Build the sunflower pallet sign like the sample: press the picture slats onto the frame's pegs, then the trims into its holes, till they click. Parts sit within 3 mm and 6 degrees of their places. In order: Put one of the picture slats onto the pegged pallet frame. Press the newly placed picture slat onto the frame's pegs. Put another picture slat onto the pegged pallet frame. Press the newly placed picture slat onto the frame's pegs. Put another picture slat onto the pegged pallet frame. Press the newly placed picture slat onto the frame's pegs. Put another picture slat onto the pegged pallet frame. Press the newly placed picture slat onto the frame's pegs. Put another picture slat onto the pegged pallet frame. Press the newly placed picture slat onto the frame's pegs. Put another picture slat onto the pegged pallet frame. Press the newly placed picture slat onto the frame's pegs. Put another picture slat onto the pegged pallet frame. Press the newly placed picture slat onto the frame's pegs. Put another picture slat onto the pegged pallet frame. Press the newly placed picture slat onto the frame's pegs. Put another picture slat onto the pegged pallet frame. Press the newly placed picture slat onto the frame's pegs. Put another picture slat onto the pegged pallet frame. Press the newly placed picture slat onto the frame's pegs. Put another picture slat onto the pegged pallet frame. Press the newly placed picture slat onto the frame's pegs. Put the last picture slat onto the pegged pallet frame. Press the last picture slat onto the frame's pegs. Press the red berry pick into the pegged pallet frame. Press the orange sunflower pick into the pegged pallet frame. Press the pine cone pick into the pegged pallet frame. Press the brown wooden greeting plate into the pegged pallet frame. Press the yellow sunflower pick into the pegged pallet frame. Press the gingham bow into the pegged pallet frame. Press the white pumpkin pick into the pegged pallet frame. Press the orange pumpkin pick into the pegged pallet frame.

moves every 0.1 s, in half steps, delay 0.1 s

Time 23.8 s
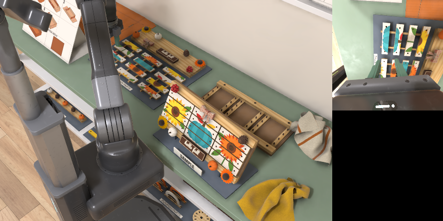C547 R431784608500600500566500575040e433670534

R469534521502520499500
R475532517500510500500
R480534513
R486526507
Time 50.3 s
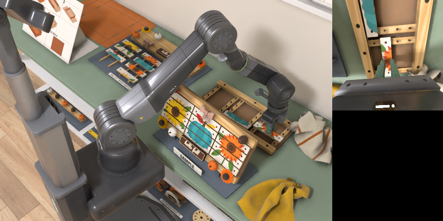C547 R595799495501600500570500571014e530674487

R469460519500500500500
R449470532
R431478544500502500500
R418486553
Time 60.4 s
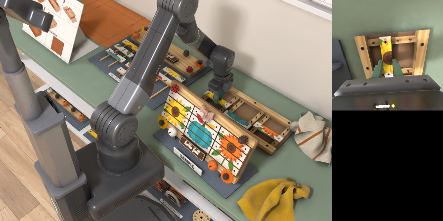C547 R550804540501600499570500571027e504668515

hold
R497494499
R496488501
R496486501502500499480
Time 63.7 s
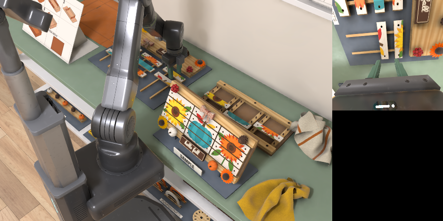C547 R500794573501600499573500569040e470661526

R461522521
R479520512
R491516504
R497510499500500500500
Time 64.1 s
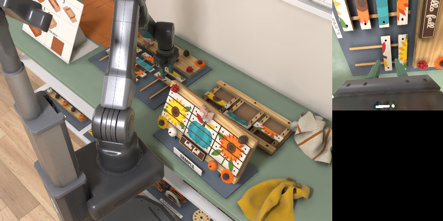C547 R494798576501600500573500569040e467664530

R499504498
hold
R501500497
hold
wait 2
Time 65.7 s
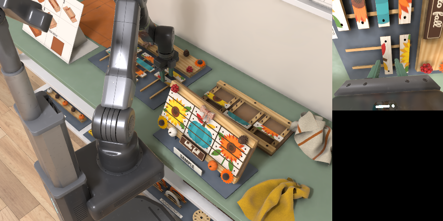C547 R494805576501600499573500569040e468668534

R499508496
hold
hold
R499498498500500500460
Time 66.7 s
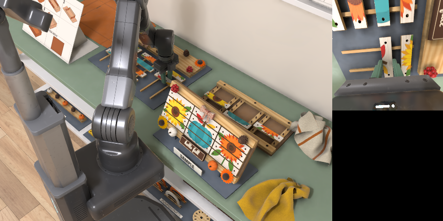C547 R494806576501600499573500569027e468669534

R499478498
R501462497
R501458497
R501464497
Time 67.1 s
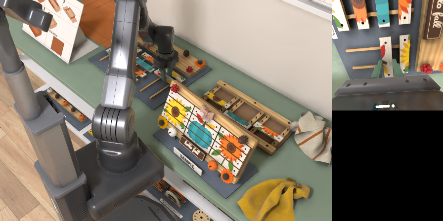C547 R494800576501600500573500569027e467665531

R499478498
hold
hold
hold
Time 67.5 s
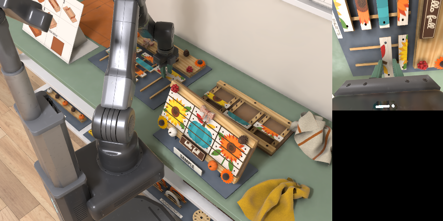C547 R494798576501600499573500569027e467664529

R515486490
R533474480
R555472467
R573480458
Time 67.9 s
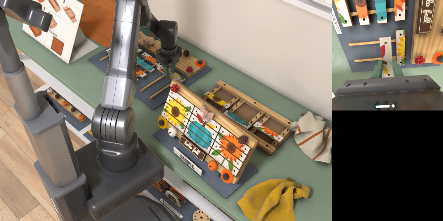C547 R501794573501600499573500569027e471661526

R586488452500498500500
R591494448
R592498447
R591498448
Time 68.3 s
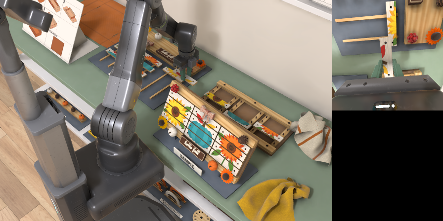C547 R523792561500600500572500569027e482660520

R591498448
R591498448499498498500
R592500447
R593498449
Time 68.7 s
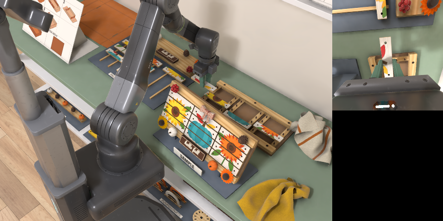C547 R541792552501600499571500570027e494662515

R592498450
R591498448500498500500
R591500448
R589500449
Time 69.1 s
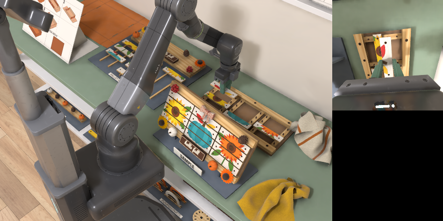C547 R561792541500600499571500571027e506666510

R588504452
R582508457501498497500
R563514465
R545514474
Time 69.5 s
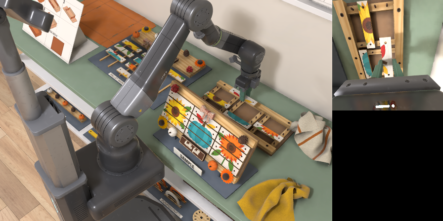C547 R578794532501600500570500571027e517671506

R531518481
R522522485
R513520491
R505514497
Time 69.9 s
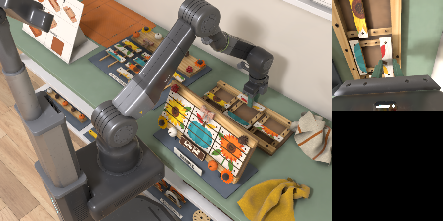C547 R584799529501600500570500571027e521675505

R499508498
R499504498
hold
hold
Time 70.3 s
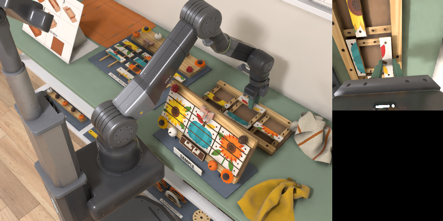C547 R584800529501600500570500571027e522676506

hold
hold
hold
R497498502
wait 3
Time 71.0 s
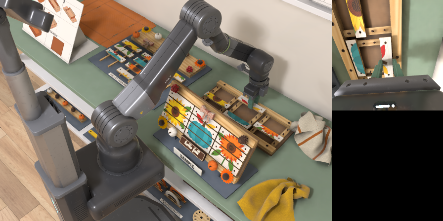C547 R584800529501600499570500571027e522676506

R497506499
R497512499
R497514499
R499510498
R499506498
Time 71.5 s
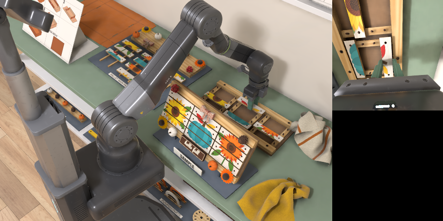C547 R584803529501600499570500571027e523678507

hold
hold
hold
R497498499500500500510
R497498499500500500507
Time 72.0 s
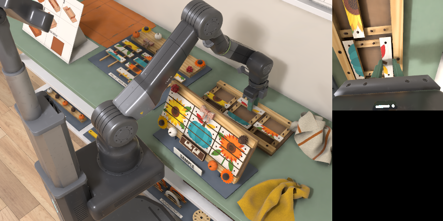C547 R584804529501600499570500571027e523678507

hold
hold
R500494500
R500486500
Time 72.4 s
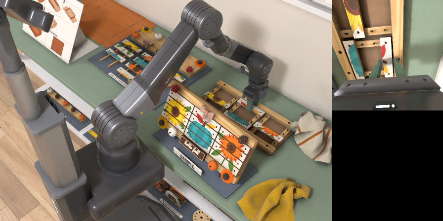C547 R584803529501600499570500571034e523678507

R497486499500500500480
R497492499
hold
hold
R499502498
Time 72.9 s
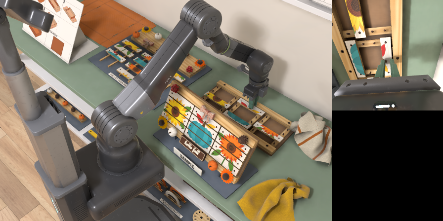C547 R584802529501600499570500571014e522677506

R499510498
R499516498
R497518499
R497520499
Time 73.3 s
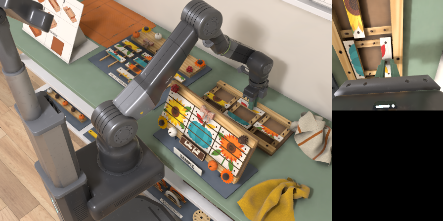C547 R584803529501600499570500571014e523678507

R497526499
R499528498
hold
hold
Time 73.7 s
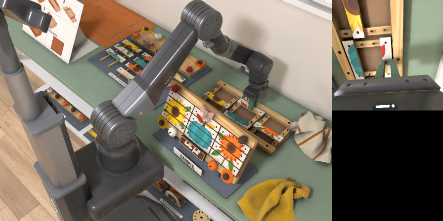C547 R584804529501600500570500571014e523679507

R497514499
R497496499
R496476501500500500500
R494456502500500500526
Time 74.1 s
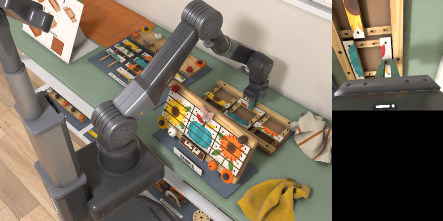C547 R584802530500600500570500571014e522677506

R481452508
R469458519
R450470534
R433478548
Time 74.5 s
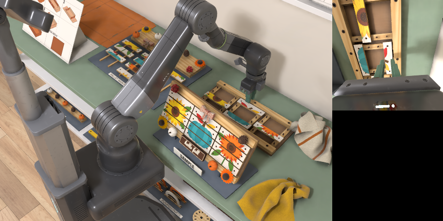C547 R578794534500600500570500571039e516671506

R420486557500502500500
R412494560
R411498561
R411500561
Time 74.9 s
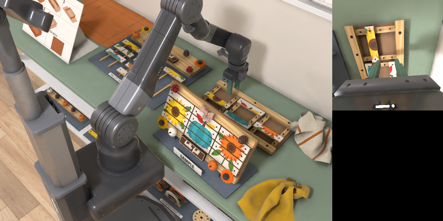C547 R559792546500600499571500571040e504666513

R412498562502502499500
R411498561
R411500561
R412500562
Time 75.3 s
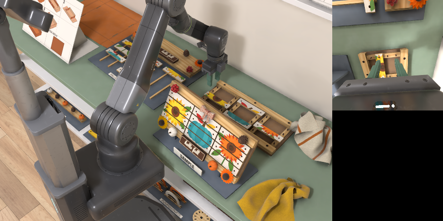C547 R540792560501600500571499570040e493664519

R412498562501502502500
R411498561
R412500560
R414504558
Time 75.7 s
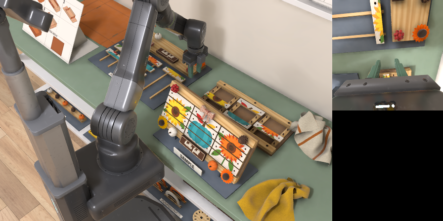C547 R520792574501600500572500569040e481664525

R424508552500502500500
R437514543
R454518531
R469520521
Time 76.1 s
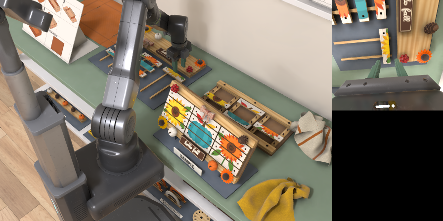C547 R506795584501600499573500569040e473667531

R481518511
R491516504
R497510499
R499504498
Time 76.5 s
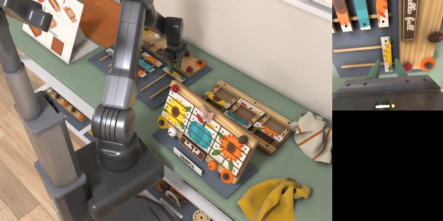C547 R504799585501600499573500569040e472670534

hold
R501500497
hold
hold
hold
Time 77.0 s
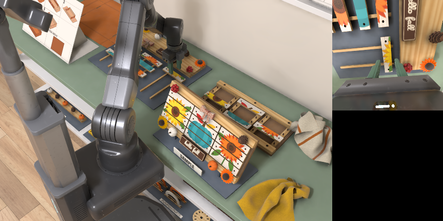C547 R504799585501600500573500569040e473670534

hold
hold
R499498496
hold
R501498497
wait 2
R501518497
R498538497
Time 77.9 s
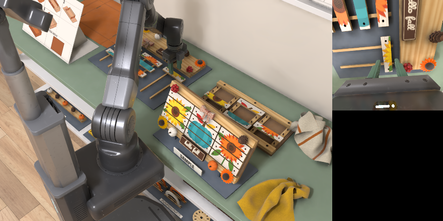C547 R504800585501600500573500569040e473671535

R498536497
R499518498
R501506497
hold
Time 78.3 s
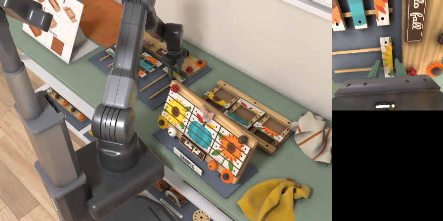C547 R504806585501600499573500569040e473674537

hold
R499498498500500500460
hold
hold
hold
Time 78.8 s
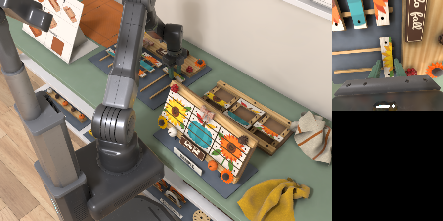C547 R504806585501600499573500569027e473674538

hold
hold
R501494497
R501478497
R501462497
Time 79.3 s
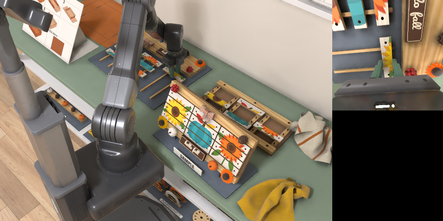C547 R504805585501600499573500569027e473673537

R501458497
R499464498
R499478498
hold
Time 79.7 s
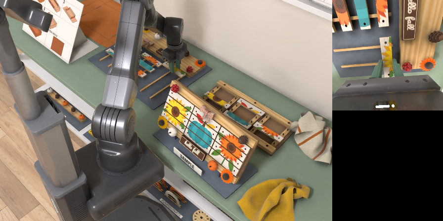C547 R504798585501600499573500569027e472669533

hold
R509486484
R520474469
R537472451
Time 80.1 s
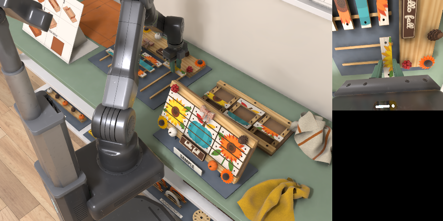C547 R506795582501600500573500569027e473666531

R552480434500498500500
R559488423
R561494420500498500500
R562496417
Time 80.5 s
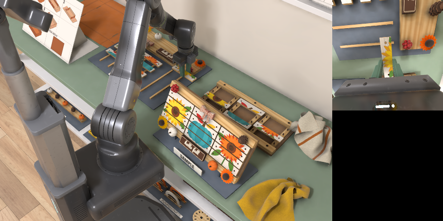C547 R518792567501600500572500570027e481662522

R562498417500498500500
R562500417
R560502418499498498500
R558504422499498498500
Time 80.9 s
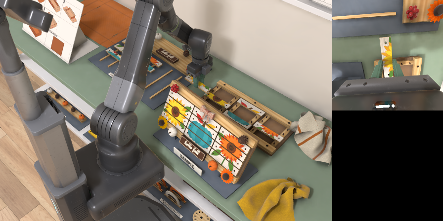C547 R532793550501600500571500571027e490659515

R554508430499498498500
R542512445
R531516460500498500500
R520518472
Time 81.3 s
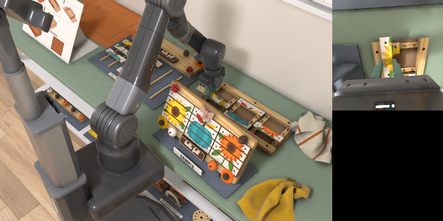C547 R542795538501600500570500572027e497660510

R514522478
R507520486
R503514493
R499508498
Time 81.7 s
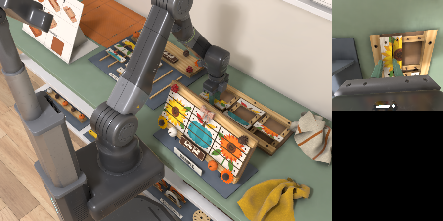C547 R544800535501600500570500572027e500662511

R499504498
hold
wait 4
R498500501
hold
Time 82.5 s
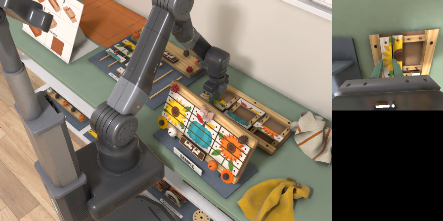C547 R544800535501600500570500572027e501663511

hold
hold
R499506498
R499512498
R499512498
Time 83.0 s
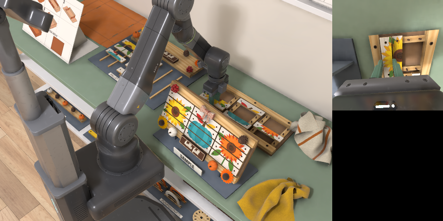C547 R544802535501600500570500572027e501664512

R499510498
hold
hold
hold
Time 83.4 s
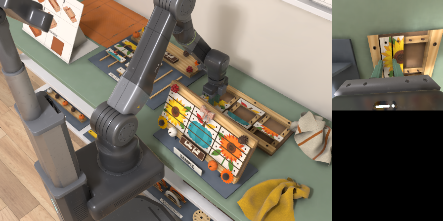C547 R544804535501600500570500572027e502665513

R499498498499500498510
R499498498499500498507
R499500498500500500500
R499500498
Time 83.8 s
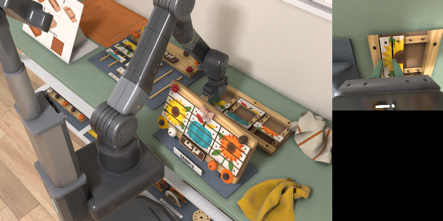C547 R544804535501600499570500572033e502665513

hold
hold
R499494498
R497486499
R497486499501502502480
